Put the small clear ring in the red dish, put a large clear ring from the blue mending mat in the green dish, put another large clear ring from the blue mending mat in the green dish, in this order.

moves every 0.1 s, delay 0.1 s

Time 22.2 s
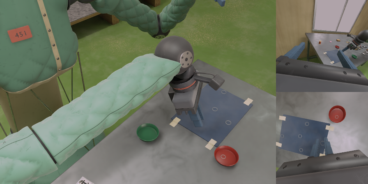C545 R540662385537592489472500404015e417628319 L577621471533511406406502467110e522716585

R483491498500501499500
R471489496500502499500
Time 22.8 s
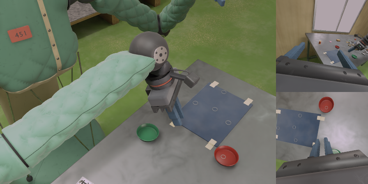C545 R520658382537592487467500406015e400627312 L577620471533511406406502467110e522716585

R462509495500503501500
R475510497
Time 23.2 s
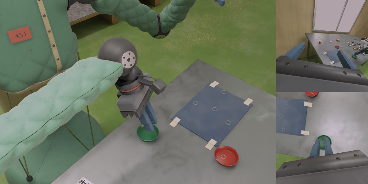C545 R507662380536592485463500407015e391629309 L577620471533511406406502467110e522716585

R497503500
hold
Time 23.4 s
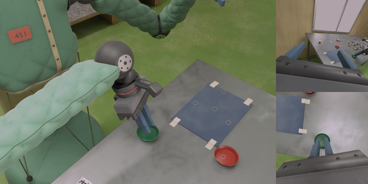C545 R506664380536592486463500407015e390630309 L577621471533511406406502467110e522716585

R499499500
hold
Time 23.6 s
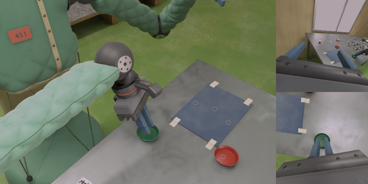C545 R506664380536592486463500407015e390630309 L577620471533511406406502467110e522716585

hold
R500504501
R500510501
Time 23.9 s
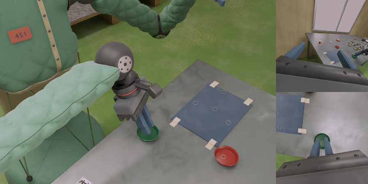C545 R506664380536592486463500407015e390630309 L577621471533511406406502467110e522716585

R500511501
R499508501500500500504
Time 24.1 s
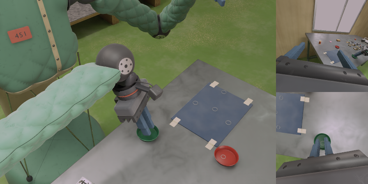C545 R506667380536592486463500407015e390632309 L577621471533511406406502467110e522716585

hold
R499500500
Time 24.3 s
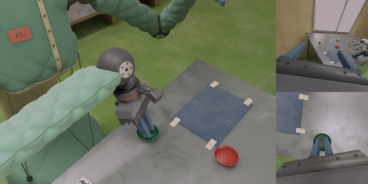C545 R506669381536592486463500407019e390633309 L577621471533511406406502467110e522716585

hold
hold
hold
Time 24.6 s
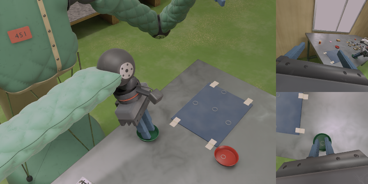C545 R506669380536592486463500407019e390633309 L577621471533511406406502467110e522716585

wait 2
R498491500
R500483501500500499509
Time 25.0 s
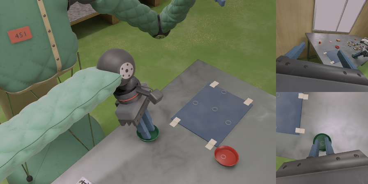C545 R506668380536592486463500407019e390632309 L577621471533511406406502467110e522716585

R505475506500499499500
R513471512500498500500
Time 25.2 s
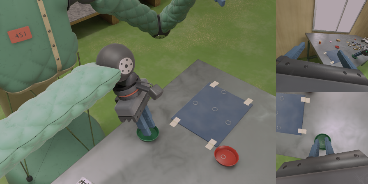C545 R507663381537592486464500407028e392630309 L577620471533511406406502467110e522716585

R525479522500495500500e534487511
R535492530500493500500
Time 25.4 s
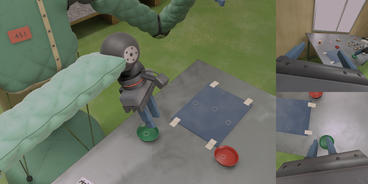C545 R511658384537592486466500406028e395628310 L577620471533511406406502467110e522716585

R540498534500492500500
R540500535500492500500
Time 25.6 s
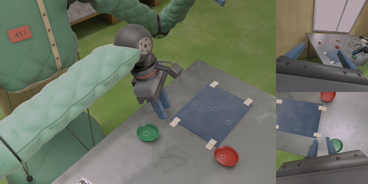C545 R522658393537592489473500404028e409626315 L577621471533511406406502467110e522716585

R539500534500492500500
R538502533500493500500
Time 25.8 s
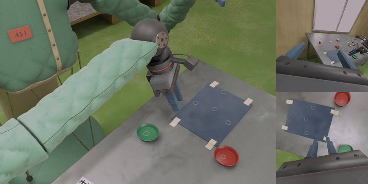C545 R531658400537592491478500402028e419626320 L577621470533511406406502467110e522716585

R532507528500494499500
R524513521501496499500
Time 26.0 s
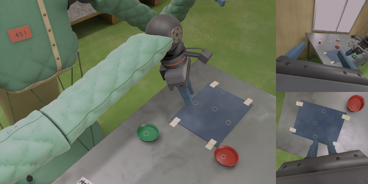C545 R538660406537592493483499401028e427627325 L577621471533511406406502467110e522716585

R514514512
R505512505 L498498499
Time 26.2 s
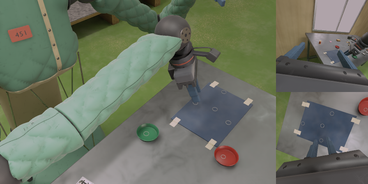C545 R542663409537593494484500401028e430629327 L577621471533511406406502467110e522716585

R500508502
R499505501
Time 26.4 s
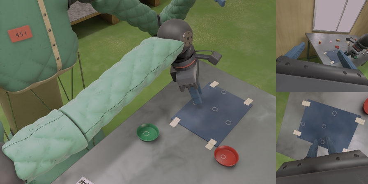C545 R543666410538592494484500401028e431630327 L577621470533511406406502467110e522716585

R499503500
hold
